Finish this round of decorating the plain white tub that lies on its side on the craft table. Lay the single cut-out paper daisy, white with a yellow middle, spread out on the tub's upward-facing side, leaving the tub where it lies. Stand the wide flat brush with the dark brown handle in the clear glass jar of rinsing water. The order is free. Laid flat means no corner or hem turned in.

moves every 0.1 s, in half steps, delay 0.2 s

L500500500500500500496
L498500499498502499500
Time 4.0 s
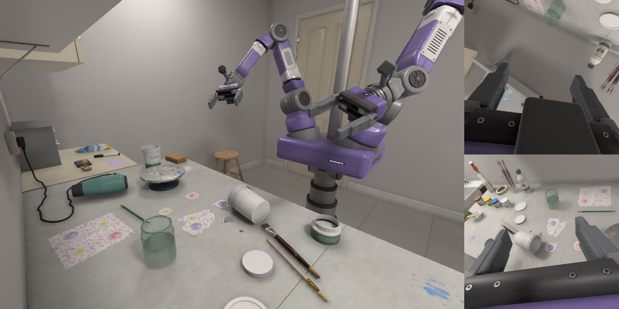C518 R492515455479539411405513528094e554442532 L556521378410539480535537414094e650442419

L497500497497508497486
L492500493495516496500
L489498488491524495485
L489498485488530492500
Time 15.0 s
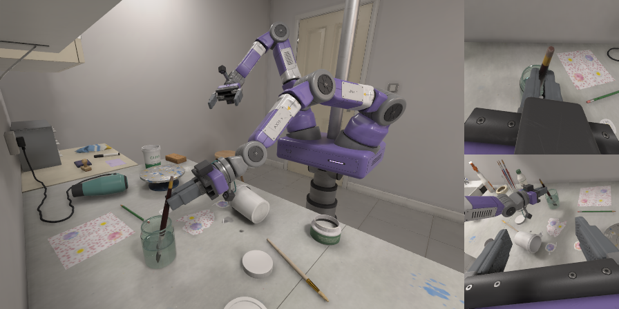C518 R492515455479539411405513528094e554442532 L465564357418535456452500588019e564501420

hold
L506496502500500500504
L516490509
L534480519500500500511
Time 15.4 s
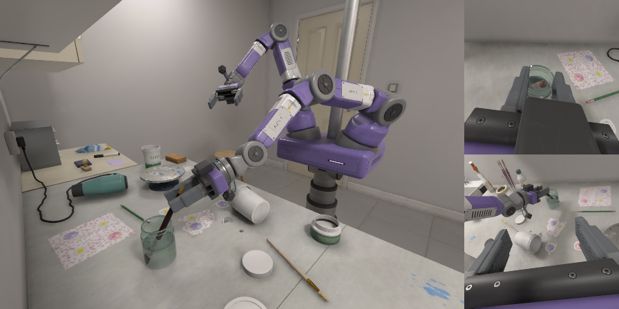C518 R492515455479539411405513528094e554442532 L466564357418536456452500588040e564500420

L554468529e510428538
L571462531501498498508e518416540
L584462523501494498500
L593470507503492497504
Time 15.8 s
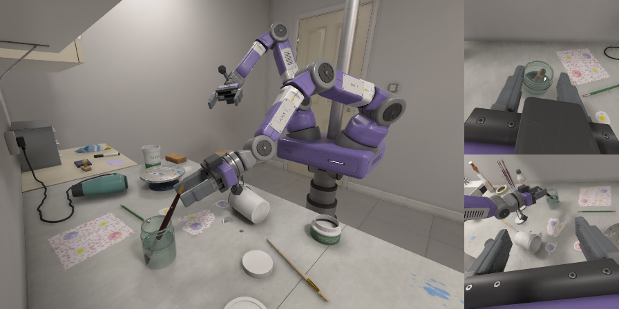C518 R492515455479539411405513528094e554442532 L475558362418536456452500588057e566486427

L597478487504488493500
L596486473504486493500
L597490465505484494500
L598492464507484492504
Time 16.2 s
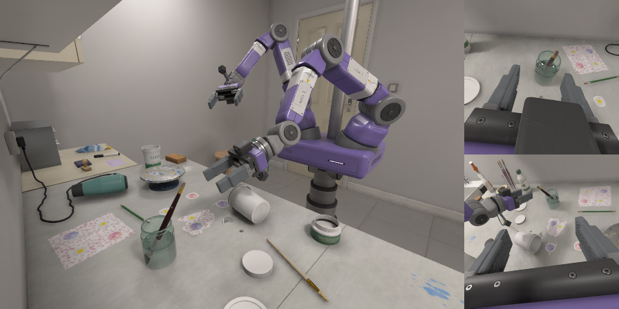C518 R492515455479539411405513528094e554442532 L495552362423539451446500584063e573472429

L597492463505484491500e535462491
L595492464505484491500e534466492
L590492467507484492500
L576494471505486494503
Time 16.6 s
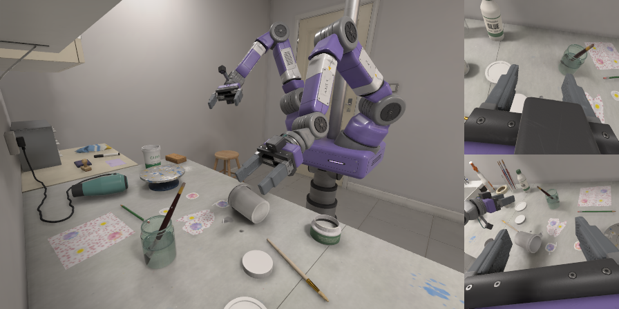C518 R492515455479539411405513528094e554442532 L516550354431545444437500577067e581463426

L553496480503490497500
L529498488
L512498495501498498500
hold
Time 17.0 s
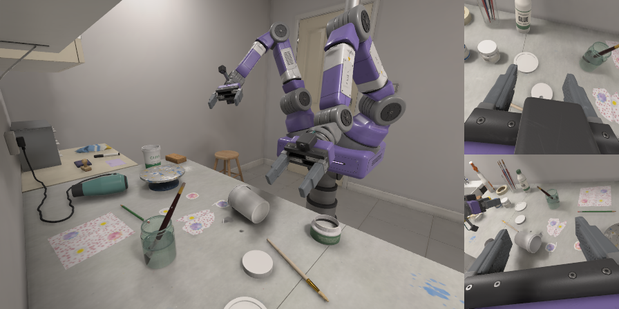C518 R492515455479539411405513528094e554442532 L530549349438549439430500572070e587459424

L499500502
hold
R500496500 L497498500
R500488500e500486500 L498488499e495490503
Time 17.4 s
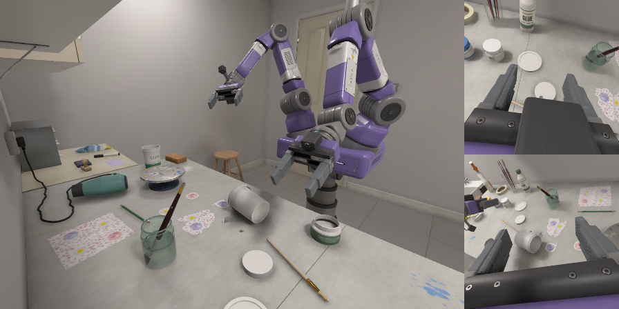C518 R492515455479539411405513528094e554442532 L531549349438550439430500571070e587459424

R500474500e498472499 L500474500e495474503
R500460500e500460500 L500460500e499462502
R500452500e506458502 L502452501e504454501
R500448500e507458504 L500448500e507452501
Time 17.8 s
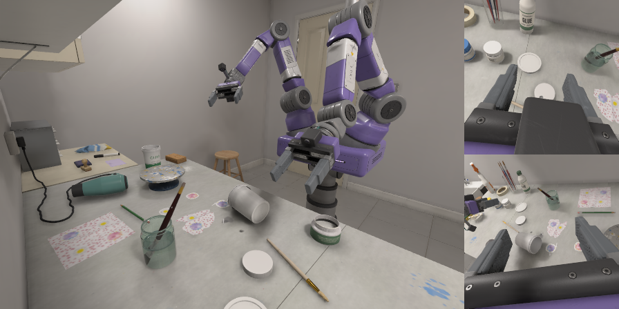C518 R492511455479539411405513528094e555437533 L531545349438550439430500571070e587454425

R500454500e503460503 L500454500e503456500
R500460500e500460500 L500460500e500460500
R500462500e498460499 L500462500e498462499
R500460500e500460500 L500460500e498460499
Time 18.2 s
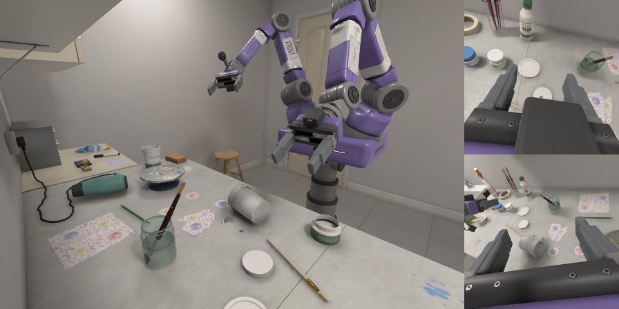C518 R492500455479539411405513528094e555428533 L531534349438550439430500571070e588444425

R500460500e498458499 L500460500e498460499
R500460500e498458499 L500460500e498460499
R500458500e500458500 L500458500e500458500
R500458500e500458500 L500458500e499460502
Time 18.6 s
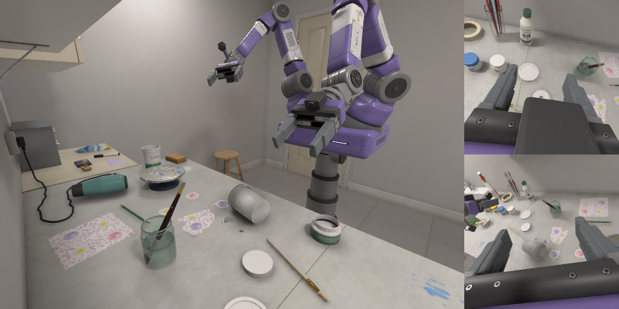C518 R492492455479539411405513528094e555419533 L531526349438550439430500571070e588435425

R500460500e498458499 L500460500e497460500
R500468500e493460496 L500468500e493466496
R500482500e491470495 L500482500e493478496
Le496492499
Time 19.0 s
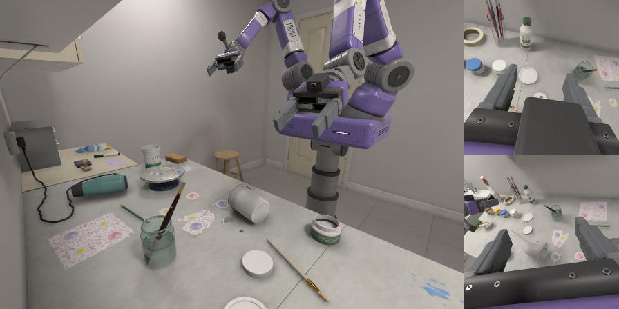C518 R492483455479539411405513528094e555409533 L531517349438550439430500571070e587426425

L500500500
hold
hold
hold
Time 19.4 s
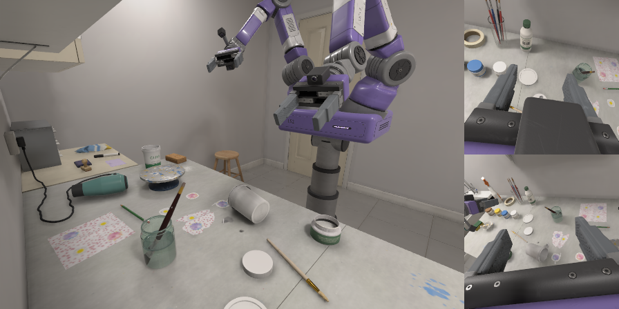C518 R492482455479540411405513528094e554408532 L531516349438550439430500571070e586425424

R494512500506498500497
R489528501513498501490
R480552501523496504500
R475572502532492506483
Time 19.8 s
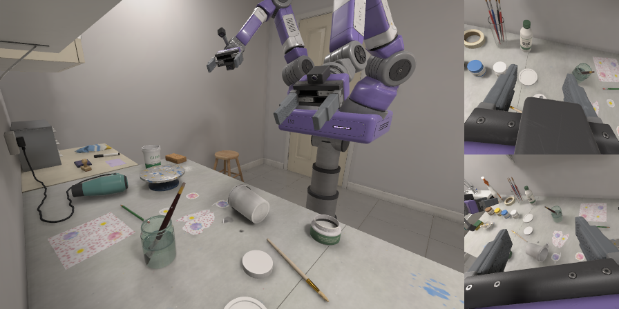C518 R491483455480542412405512528094e552408531 L531515349438550439430500571070e586425424

R469580502536492505500
R468582504537492506487
R468582504537492506500
R466582502537492509491
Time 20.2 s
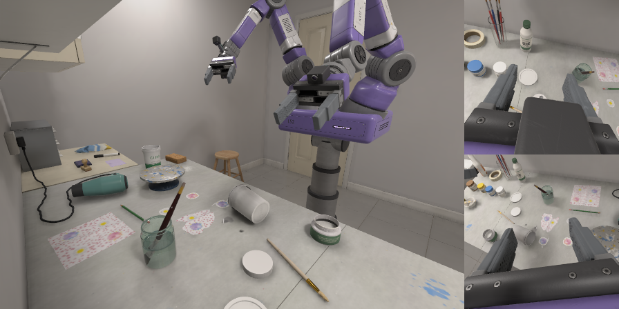C518 R486499455482561423403503524071e542411524 L531515349438550439430500571070e586425424

R462580501535492512500
R459576498535492515492
R454574497534490516500
R454570494531488519492
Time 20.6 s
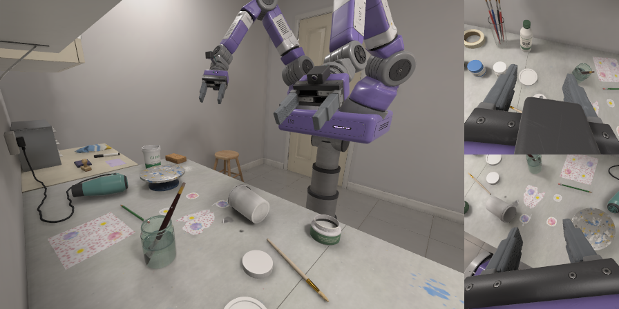C518 R478517456481578440402489517054e531416514 L531515349438550439430500571070e586425424

R453568493530488521500
R452566487527488524491
R452562479526486525500
R453560472522484527491
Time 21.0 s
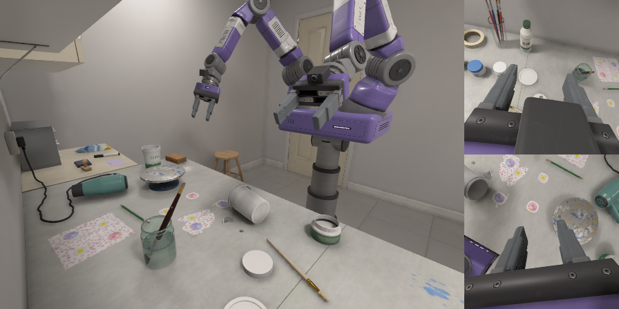C518 R467532454474587458404473504038e522424502 L531515349438550439430500571070e586425424

R456556462517482529500
R458554457516480530493
R461554447513478530500
R465554437509478529496
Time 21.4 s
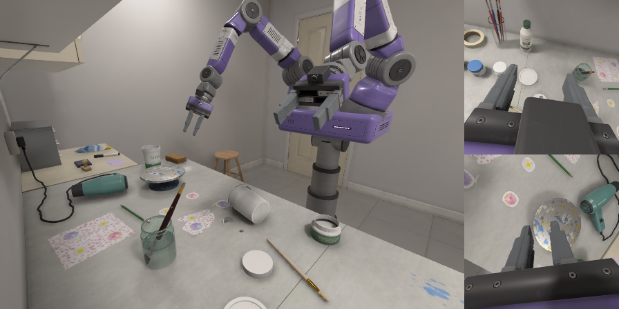C518 R457545447461586467412455486021e513436495 L531515349438550439430500571070e587425424

R471558427503476530500
R479560418499474528500
R487562412496472526500
R493562408494472524500
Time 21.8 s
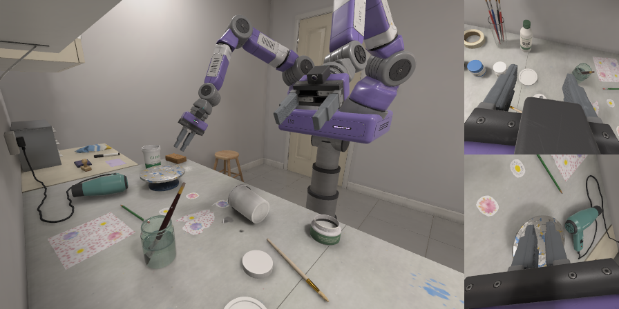C518 R451558433449578464428438468016e504454491 L531515349438550439430500571070e587425424

R497564407494474524500
R494566410494474522500
R485574426495482514500
R477580445496490507500
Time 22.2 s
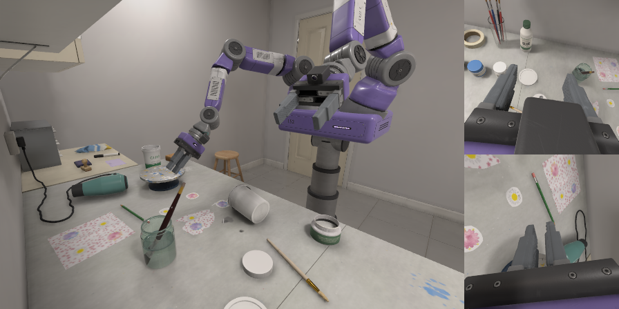C518 R449572413444567451448426458016e500477485 L531515349438550439430500571070e586425424

R479564463497494503500
R485542481499498502500
R491520495 L500500500
R498506499
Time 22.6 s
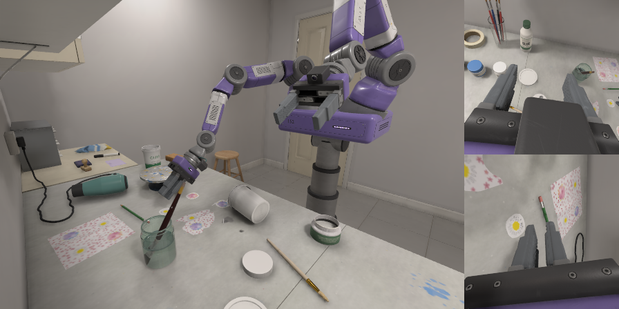C518 R445586402445563446455422456016e504496479 L531515349438550439430500571070e587425424

hold
hold
R500510500
R497522500
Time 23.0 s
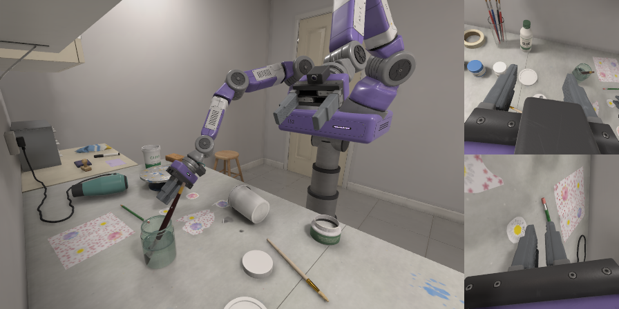C518 R444588402445563445455422456016e504498478 L531515349438550439430500571070e586425424

R499530502
R497528500
R500522500
R500516500
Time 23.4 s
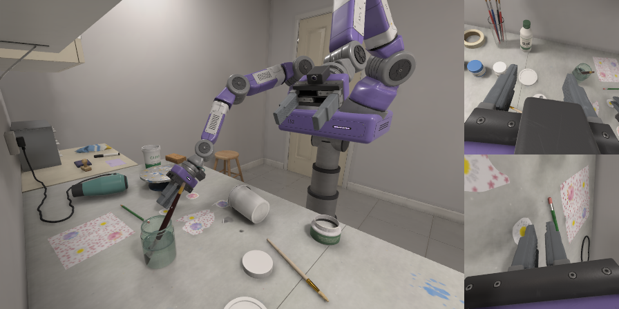C518 R444594402445563445455422456016e506504478 L531515349438550439430500571070e586425424

R500508500
hold
hold
R517504505
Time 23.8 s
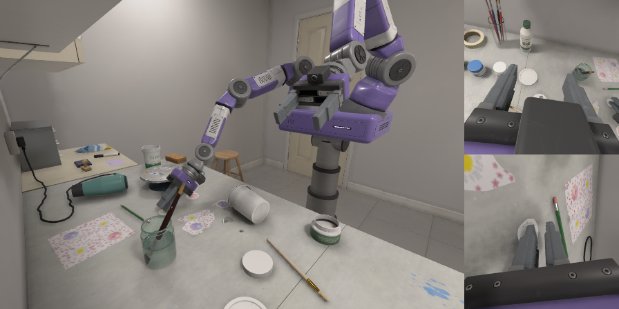C518 R443595402444563445455422456015e507506478 L531515349438550439430500571070e586425424

R533506511
R555506519
R573506526
R577506533
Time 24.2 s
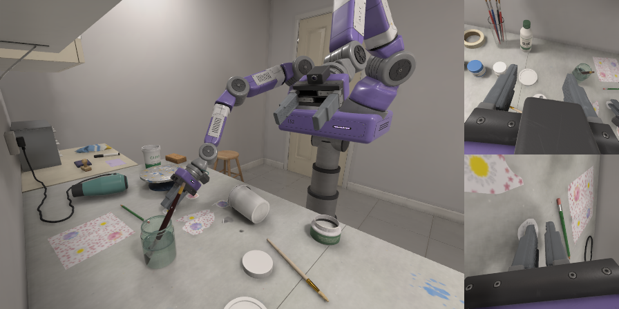C518 R450595404444562445455422456015e504502481 L531515349438550439430500571070e586425424

R575506539
R571506546500500500500
R567506554
R565506557
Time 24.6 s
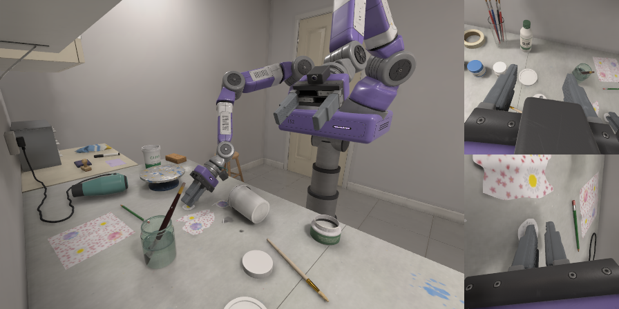C518 R465595412444562445456421457015e501498488 L531515349438550439430500571070e586425424

R562506560
R561506561
R561506561
R561506561
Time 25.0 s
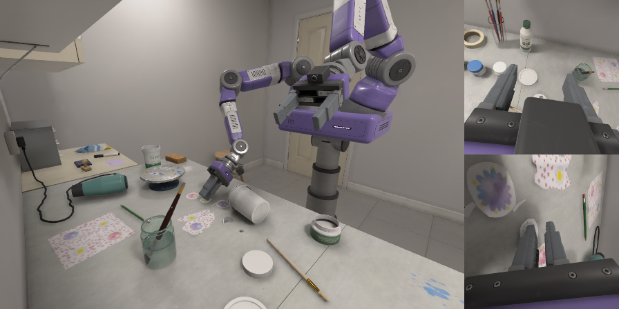C518 R478595424444561445456421457015e498497496 L531515349438550439430500571070e586425424

R561506561
R559506563
R561506561
R561506561
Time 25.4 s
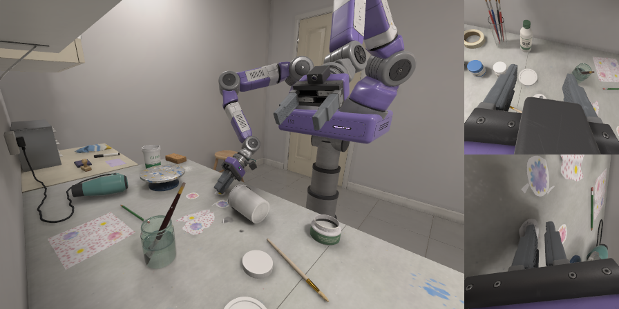C518 R491595437444561445456421457015e497498504 L531515349438550439430500571070e586425424

R559506563
R559506563500500500500
R559506560
R547506549
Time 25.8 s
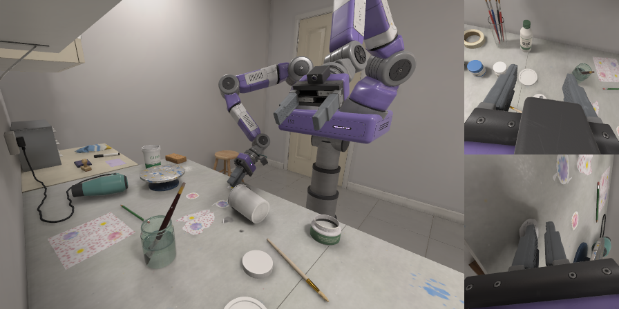C518 R503595449443561444457421457015e498501511 L531515349438550439430500571070e586425424

R533504535
R521496521499500502500
R515488516495500506500
R520492520488500514500
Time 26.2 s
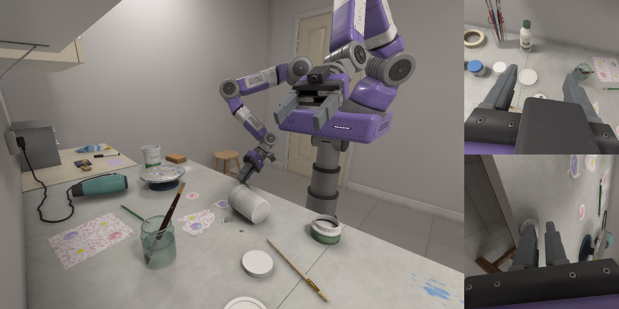C518 R510595457443560444457420458016e499505515 L531515349438550439430500571070e586425424

R529502528482500521500
R535508533476500524500
R535508530475500526500
R521514518475500526500
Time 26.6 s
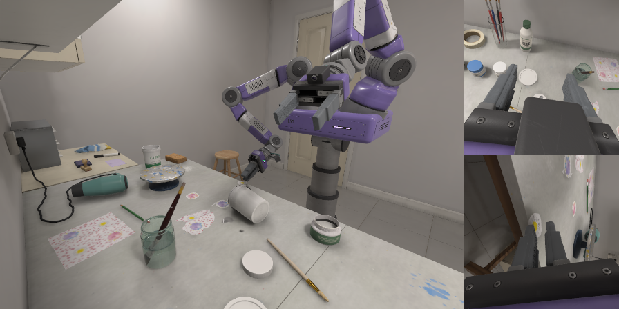C518 R516594463436544437469410469016e504517520 L531515349438550439430500571070e586425424

R508520507477500523500e541562514
R500518500483500517500e534546516
R498514499488500511500e525530517
Re513514509
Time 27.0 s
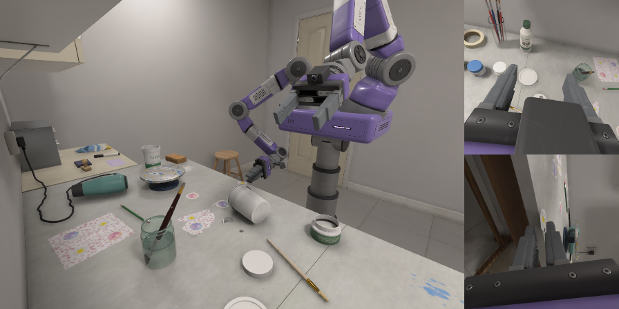C518 R519598465430522432484403484016e512530524 L531515349438550439430500571070e586425424

R498502499
hold
hold
L496502507503496500500
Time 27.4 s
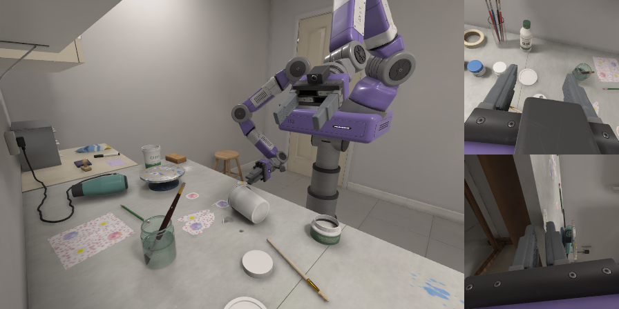C518 R519599465430519431486402487016e514532525 L531515349438550439430500571070e586425424

L488506516511494499494
L479510530520488499500
L474512539528484498489
L468516546531482498500
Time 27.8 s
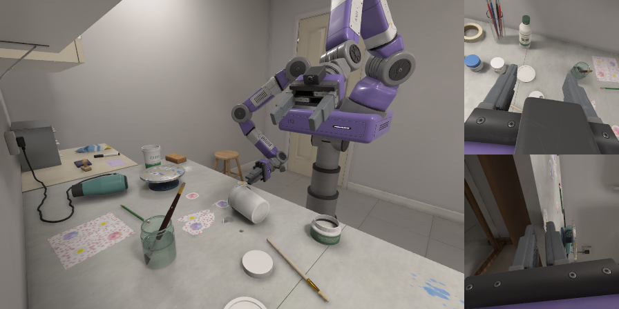C518 R519599465430519431486402487016e514532525 L529517352442555440426494567070e586425426

L468516546533480499495
L469518547534480498500
L469518547534480498495
L469516547534482498500
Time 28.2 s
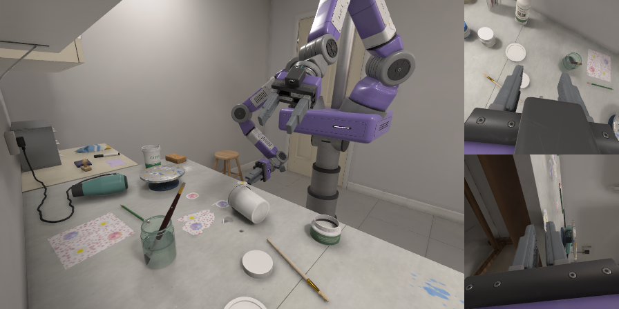C518 R519599465430519431486402487016e514532525 L522520362450569448417481553054e585424430

L468516546534482498495
L468516546534480498500
L468518546533480499495
L469518547533480499500
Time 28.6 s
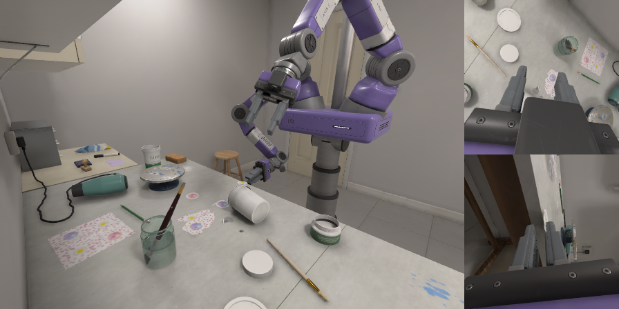C518 R519599465430519431486402487016e514532525 L515524372458582460410471533044e583426431

L470516546534480498495
L469518547532482496500
L468522552531480498494
L470530567530478497500
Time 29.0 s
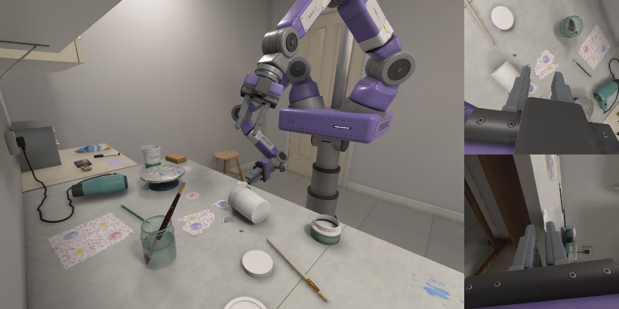C518 R519599465430519431486402487016e514532525 L508528383464590476407466512034e579430431

L473538580528476495493
L476546591524478491500
L482552596518478489494
L486556597512480489500
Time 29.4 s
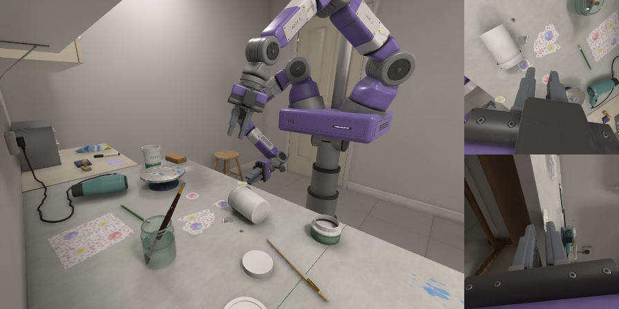C518 R519599465430519431486402487016e514532525 L502536399471595490405470489021e572437435

L489558597508482488494
L491558598508482488500
L492558597508480488500
L496562592508480488500
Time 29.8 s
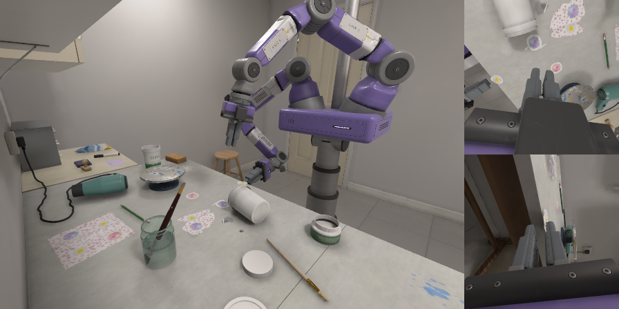C518 R519599465430519431486402487016e514532525 L500548421481598493406480473008e565446449

L502566589508478488492
L508574582506476490500
L516582575505476491500
L525588565505474491500
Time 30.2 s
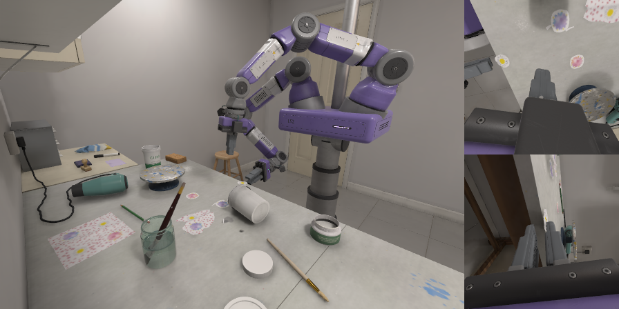C518 R519599465430519431486402487016e514532525 L500563440491600496411490456000e561458461

L532590557505472494500
L533592550505470494500
L534586546502472494500
L526566534501480496500
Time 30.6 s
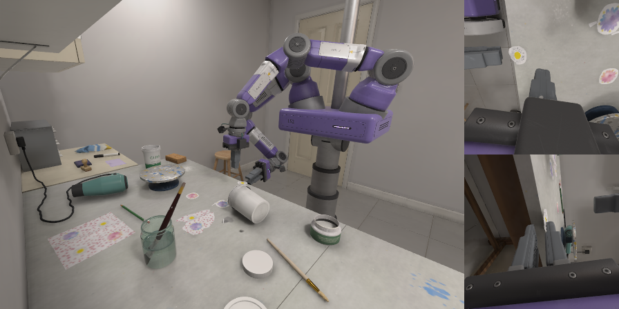C518 R519599465430519431486402487016e514532525 L506582453498600499421497438000e560472468

L516542522501488498500
L508520509503494500500
L505506504
L500500500500500500500
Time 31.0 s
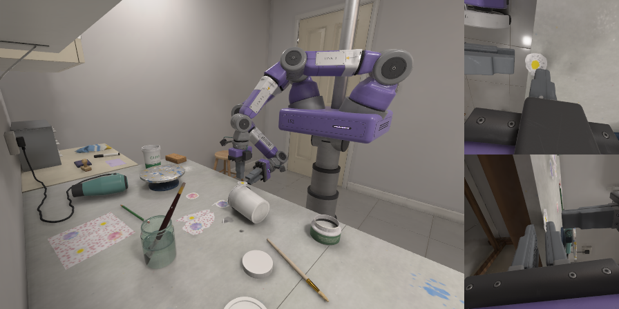C518 R519599465430519431486402487016e514532525 L510593458500600500429500430000e560479471

hold
hold
R500500500500494500500 L500508500
R499500502502486501500 L500518500
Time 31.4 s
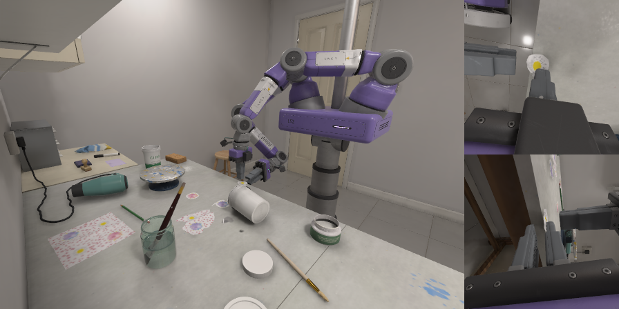C518 R519599465430519431486402487016e514532525 L510593458500600500429500430000e560479471

R496500505502476501500 L500524500
R493500508500468500500 L500524500
R493500508498464499500 L500518500
R495500506500462500500 L500512500
